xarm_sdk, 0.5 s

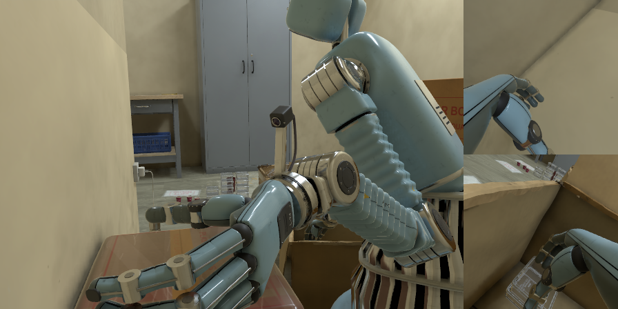R 460 -404 174, 4 25 -97, 63 -76 -17, 75, tips 16 41 127, 25 133 128, 7 133 128, -12 133 122, -28 156 103. L 160 717 667, 85 52 -9, 53 -84 11, 108, tips 16 -23 126, 25 -155 127, 7 -155 127, -11 -156 122, -28 -156 103. Camera -71 910 795, 56 -81 -17, -82 -57 -3
right.set_servo_cartesian([459.8, -403.7, 174.5, -170.3, -11.0, 38.0])
right.set_gripper_position(589)
right.move_thumb(15.9, 41.5, 127.5)
right.move_index(25.2, 133.0, 127.8)
right.move_middle(6.5, 132.7, 127.8)
right.move_ring(-11.7, 133.1, 122.4)
right.move_little(-27.5, 155.9, 102.9)
left.set_servo_cartesian([159.9, 717.4, 667.0, 128.7, -81.9, 82.9])
left.set_gripper_position(850)
left.move_thumb(16.1, -22.8, 126.3)
left.move_index(24.9, -155.2, 127.3)
left.move_middle(6.5, -155.1, 127.3)
left.move_ring(-11.4, -155.8, 122.5)
left.move_little(-28.0, -155.7, 103.1)

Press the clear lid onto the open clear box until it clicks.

right.set_servo_cartesian([456.9, -408.6, 118.6, -170.2, -11.6, 38.1])
right.set_gripper_position(591)
right.move_thumb(15.8, 42.1, 127.6)
right.move_index(24.8, 134.0, 127.6)
right.move_middle(6.6, 132.3, 127.5)
right.move_ring(-11.9, 133.5, 123.1)
right.move_little(-27.9, 156.7, 102.3)
left.set_servo_cartesian([159.2, 717.6, 666.8, 128.9, -81.9, 82.8])
